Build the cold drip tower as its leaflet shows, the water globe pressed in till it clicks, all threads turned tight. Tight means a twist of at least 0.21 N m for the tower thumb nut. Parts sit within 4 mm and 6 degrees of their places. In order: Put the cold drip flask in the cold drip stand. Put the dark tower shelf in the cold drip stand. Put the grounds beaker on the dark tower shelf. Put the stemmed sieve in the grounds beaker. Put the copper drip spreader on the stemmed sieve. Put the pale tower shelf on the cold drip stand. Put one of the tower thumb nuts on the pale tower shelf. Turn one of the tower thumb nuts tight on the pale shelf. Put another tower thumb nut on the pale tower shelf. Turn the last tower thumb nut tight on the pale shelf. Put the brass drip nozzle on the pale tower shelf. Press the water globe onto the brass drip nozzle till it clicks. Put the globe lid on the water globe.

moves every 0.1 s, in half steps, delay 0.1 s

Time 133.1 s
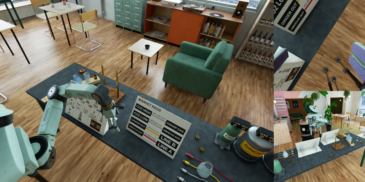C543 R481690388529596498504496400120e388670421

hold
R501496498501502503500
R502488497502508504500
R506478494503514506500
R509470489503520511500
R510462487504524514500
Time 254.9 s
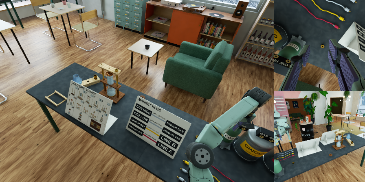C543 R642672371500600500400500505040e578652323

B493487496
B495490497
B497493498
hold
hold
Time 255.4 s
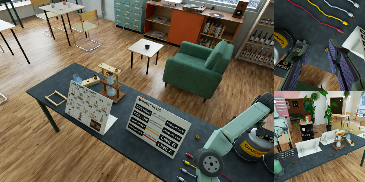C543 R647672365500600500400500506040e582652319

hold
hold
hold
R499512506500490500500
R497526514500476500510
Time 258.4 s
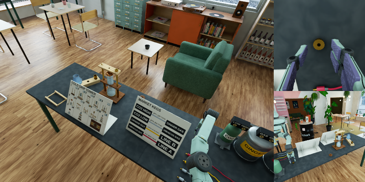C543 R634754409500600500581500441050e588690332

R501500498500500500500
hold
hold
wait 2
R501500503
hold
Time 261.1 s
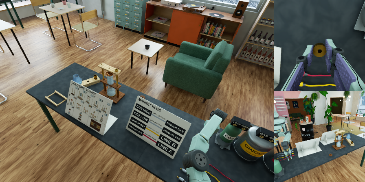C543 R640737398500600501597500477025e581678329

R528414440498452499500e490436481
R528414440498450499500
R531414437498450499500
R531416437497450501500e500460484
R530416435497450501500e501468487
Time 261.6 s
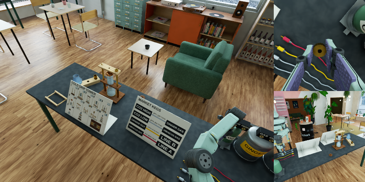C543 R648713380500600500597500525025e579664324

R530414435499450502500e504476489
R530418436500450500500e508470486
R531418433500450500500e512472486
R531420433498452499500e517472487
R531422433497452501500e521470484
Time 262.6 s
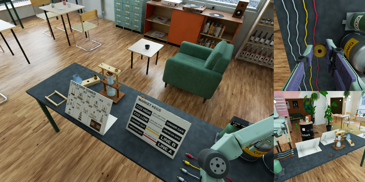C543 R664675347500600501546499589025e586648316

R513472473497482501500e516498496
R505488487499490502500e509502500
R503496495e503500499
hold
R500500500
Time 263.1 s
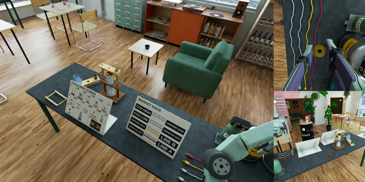C543 R665672345499600500541500591025e588648316

hold
B501501500
B501503501
B502506501
B503508502
B504510502
B504512503
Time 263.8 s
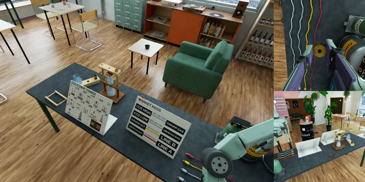C543 R663672347499600500540500591025e586648319

B505514504
B506516504
B507518504
B508520505
B509522506
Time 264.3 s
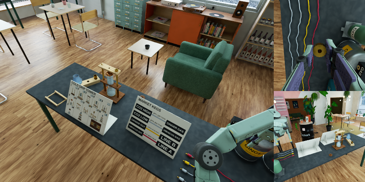C543 R655672356499600500539500592025e578648326

B509524506
B510527506
B510529507
B511530508
B512531508
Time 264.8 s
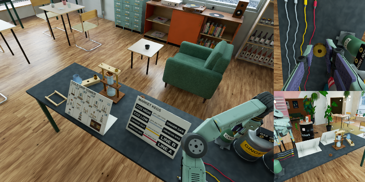C543 R642672369499600500537500593025e565648338

B513533508
B513535508
B513537509
B514539509
B515540510
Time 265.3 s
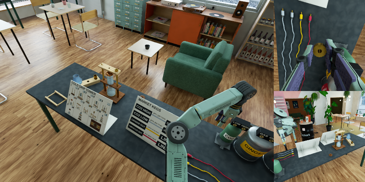C543 R625672387499600500534500594025e548648354

B515540510
B516542511
B516543510
B516545511
B516545511
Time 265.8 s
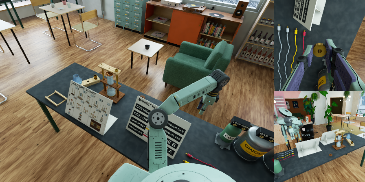C543 R603672407499600500531500595025e528648372

B517545511
B518546511
B518547512
B517547512
B517549512
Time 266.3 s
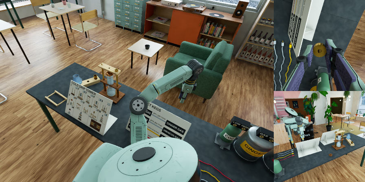C543 R578672429499600500526500596025e504648391

B518549512
B518550512
B518549512
B518548512
B518548512
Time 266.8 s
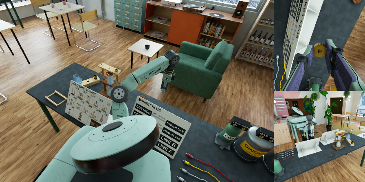C543 R550672451499600500522500597025e478648409

B518548512
B518548511
B517547511
B517548512
B517547512
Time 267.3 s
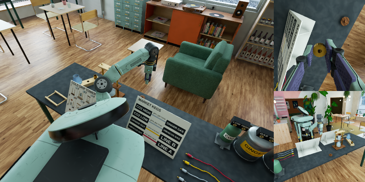C543 R520672473499600500518500598025e453648426

B517546511
B517545511
B517544511
B516543511
B516543510
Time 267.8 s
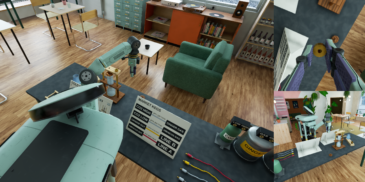C543 R496672489499600500514500599025e428648441

B515542510
B515540510
B514538510
B514537509
B514536508
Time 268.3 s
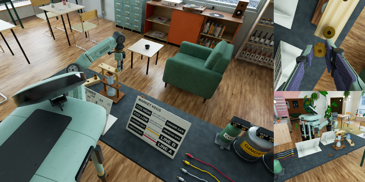C543 R471672504499600500511500599025e405648454

B513534508
B512533508
B511531508
B511529507
B510527507
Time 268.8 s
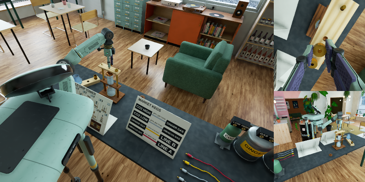C543 R449672517499600500507500600025e387648463

B509524506
B508523506
B508521505
B508520505
B507517504
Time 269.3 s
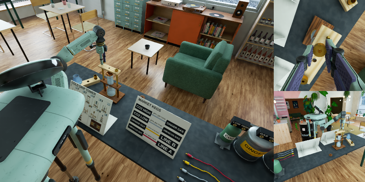C543 R436672524500600500506500600025e373648470

B506515503
B504512503
B504510503
B503508502
B502506501
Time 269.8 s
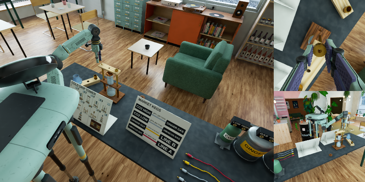C543 R428672528499600500504500600025e367648473

B501504501
hold
hold
hold
hold
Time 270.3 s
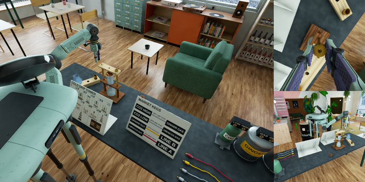C543 R426672529499600500504500600025e365648473

hold
R510498499
R523496497
R532498496500502500500
R535500495
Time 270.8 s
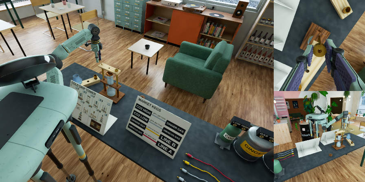C543 R430672528499600500505500600025e368648474

R532502497501502498500
R524502498
hold
hold
R500500500
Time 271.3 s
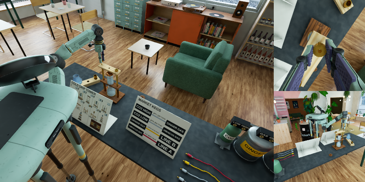C543 R435672528500600500505500600025e371648475

hold
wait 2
R500510500
R501520498
R500524500
R500518500
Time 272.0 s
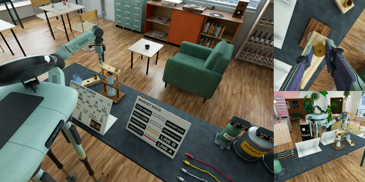C543 R435676528500600500506500600025e370649475

R500514500
R500512500
R500512500
R500510500
R500506500
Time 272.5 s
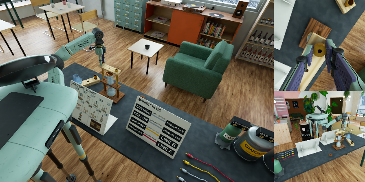C543 R435679528500600500506500600025e368650476

hold
hold
R500504500500546500500e500518512
R500504500500592500500
R500504500500614500500
R500504500500614500500
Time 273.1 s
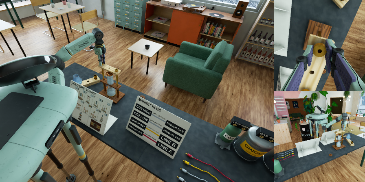C543 R435679528500600500545500589025e368654478

R500504500500614500500
R500504500498616499500
R500504500498616499500
R500504500500616500500e501516510
R500504500500616500500e501504503
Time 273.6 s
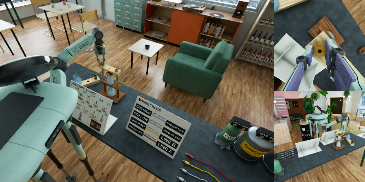C543 R435679528500600500600500509025e369659481

R500504500500616500500e499502502
R500504500500614500500e499502502
R500504500500614500500e501500503
R502504501500616500500e500500500
R502504501500614500500e502500501
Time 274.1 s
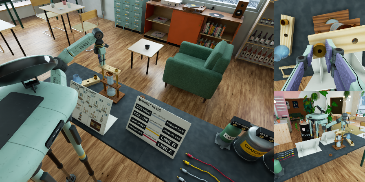C543 R435679528500600500560500420025e369659481

R502504501498614499500e500502500
R500504500498614499500e499504502
R500504500500614500500e499502502
R500504500500614500500e501502503
R500504500500616500500e500500500
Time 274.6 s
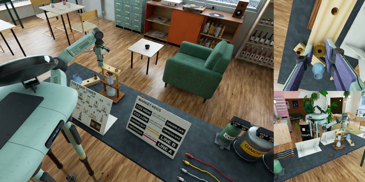C543 R435679528500600500463500407025e369659481

R500504500500614500500e500500500
R500504500500614500500e501502503
R500504500500616500500e501502503
R500504500500616500500e499502502
R500504500500616500500e500500500
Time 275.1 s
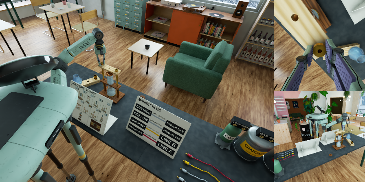C543 R435679528500600500401500483025e369659481

R500504500500616500500e498498499
R500504500500606500511
R500504500500566500500e499502502
R500504500500518500500
R499502502500458500500
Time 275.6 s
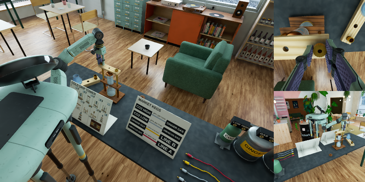C543 R435679528500600500419500559032e369659481

R500500500500412500500
R502500501500388500500
R502500501500382500500
R499500502500382500500
R499498502500382500500
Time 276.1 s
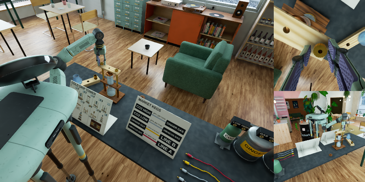C543 R435680528500600500402500480036e369654479

R497500501500382500500
R500500500500382500500e498488492
R500500500500384500500
R500500500500384500500e500500500
R498498499500386500500
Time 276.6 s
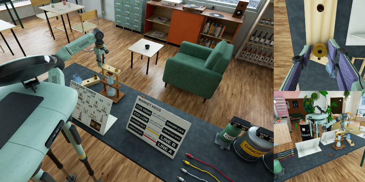C543 R435680528500600500468500405036e369651476

R500500500500384500500e500508504
R500500500502384501500
R500502500500382500500e498504503
R498500499500384500500e499500502
R500500500500382500500e500506504
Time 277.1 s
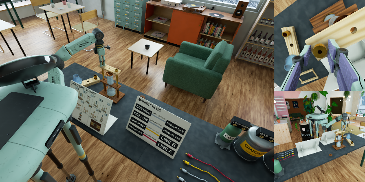C543 R435679528500600500566500425036e368651476

R500500500500384500500e500500500
R500500500500384500500e499496497
R498500499499386502500e501498498
R498500499499384502500e501498498
R501500498500384500500e499504502
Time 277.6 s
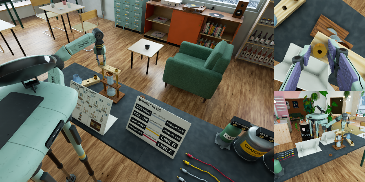C543 R435679528500600499598500519036e368651476

R501500498502382501500e499500502
R500500500500384500500e501504503
R500500500500384500500
R500500500500386500500e502502501
R500498500500392500477
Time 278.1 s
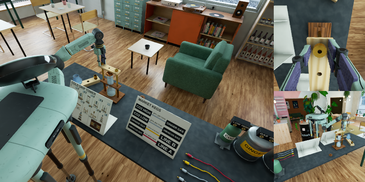C543 R435680528500600500533500594036e368650476

R502502501500426500500e502500501
R500500500500470500500
hold
hold
R503500499500500500500
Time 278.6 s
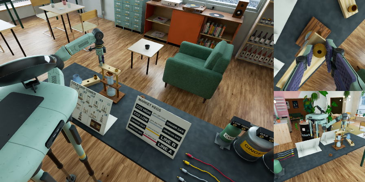C543 R435679528500600500490500599026e368650476

hold
hold
R500500500500544500500
R500500500500588500500
R500500500500606500500
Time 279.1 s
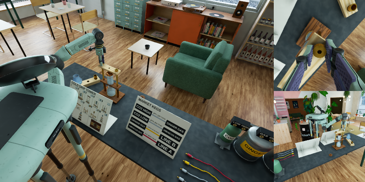C543 R435680528500600500510500600025e368652477

R500500500500608500500
R500500500500610500500
R500500500498610499500
R500500500498608499500
R500500500500608500500
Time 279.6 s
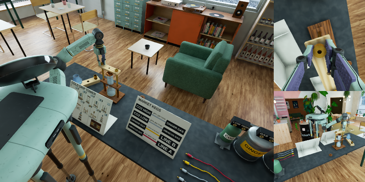C543 R435680528500600500588500547025e369658480

R500500500500608500500
R500500500500610500500e501504503
R500500500500610500500e498496499
R500500500500608500500e500496500
R500500500498610499500e502500501
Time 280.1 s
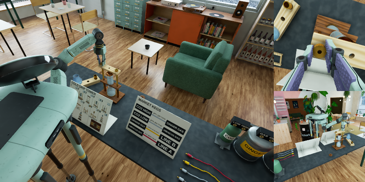C543 R435680528500600500589500454025e369659481

R500500500500608500500
R500500500500608500500e500500500
R500500500500610500500e501496498
R500500500500608500500e501496498
R500500500500610500500e502500501
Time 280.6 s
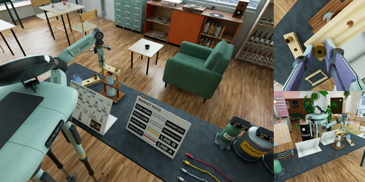C543 R435680528500600500512500401025e369659481

R500500500500608500500e500500500
R499500502500610500500e502500501
R499500502500610500500e502500501
R499500502500610500500e500500500
R500500500500608500500e500500500
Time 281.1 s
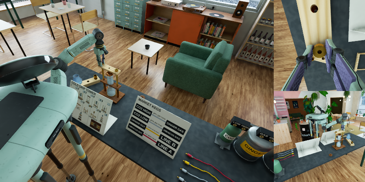C543 R435680528500600500424500435025e369659482

R500500500500608500500e502500501
R500500500500608500500e502500501
R500500500498608499500e502498501
R502500501498608499500e503500502
R502500501500602500511e503496499
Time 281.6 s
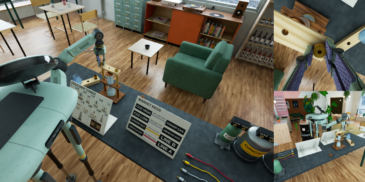C543 R435680527500600500403500525025e369659482

R502500501500566500500
R502500501500516500500
R502500501500456500500
R502500501500410500500
R502500501500386500500
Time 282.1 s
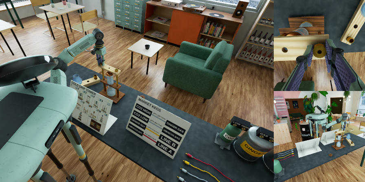C543 R435680527500600499409500542026e369658481

R501498503502380501500
R499498502502382501500
R500500500500386500500
R498502499500384500500
R499500502500384500500e497486489
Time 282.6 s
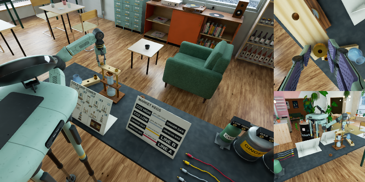C543 R435680528500600499425499434036e369652477

R500498500500384500500e499492495
R500500500500384500500e499504502
R500500500502384501500
R499500502502382501500e498500499
R498498499500384500500e497500501
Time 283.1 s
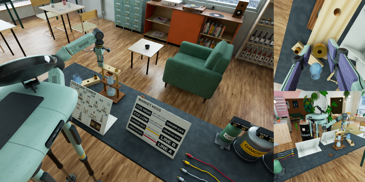C543 R435680528500600500510500400036e369651476

R498502499500384500500e498506503
R500500500500384500500e500502500
R500500500500382500500e499504502
R500500500500386500500e499500502
R498500499500384500500e498496499
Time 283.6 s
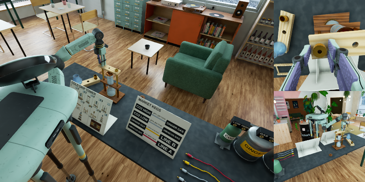C543 R435680528500600500591500458036e368651477

R501500498500382500500e500498500
R501500498499382502500e501498498
R500500500499384502500e501504503
R500500500502384501500
R500500500502384501500e500502500
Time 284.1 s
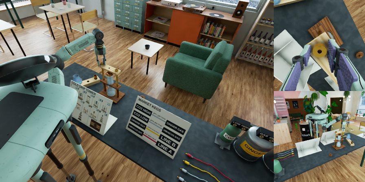C543 R435680528500600499582500557036e368651476

R501500498500384500500
R500500500498382499500e502502501
R500500500500392500478e502500501
R500500500500426500500
R500500500500468500500
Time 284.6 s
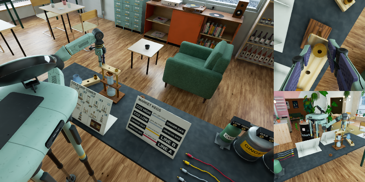C543 R435680527500600500497500600034e368650476

hold
hold
hold
hold
hold
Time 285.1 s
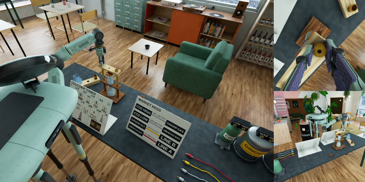C543 R435680528500600500490500599025e368650476

R500500500500544500500
R498500499500586500500
R498500499500606500500
R498500499500608500500
R498500499500608500500
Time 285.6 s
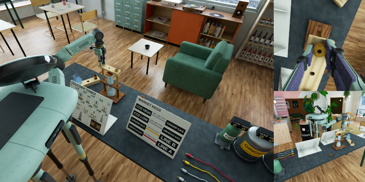C543 R435680528500600500546500589025e368654478

R499500502500610500500
R499500502500608500500e504528516
R499500502500610500500
R499500502500608500500e501510505
R499500502500608500500e500498500
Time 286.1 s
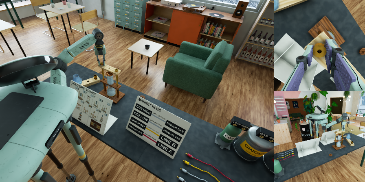C543 R435680528500600500599500510025e369660482

R499500502500606500500e500498500
R499500502498608499500e500500500
R501500503498608499500e501498498
R501500503500610500500
R501500503500608500500e502500501
